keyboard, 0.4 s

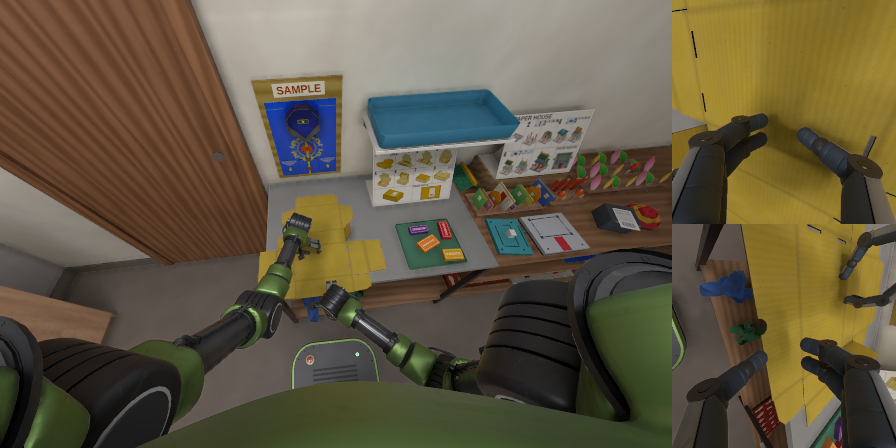R -17 900 258, -8 76 64, -9 -64 76, 36, tips 0 -27 146, 12 26 147, -12 26 147. L -109 920 446, 39 92 6, -91 40 -11, 32, tips 0 23 143, 12 -25 147, -12 -25 147. Base. Head -6 57. Camera 1726, 0 84 54, 100 0 0

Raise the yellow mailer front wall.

R> a1 f1 w2 x1 L> z36
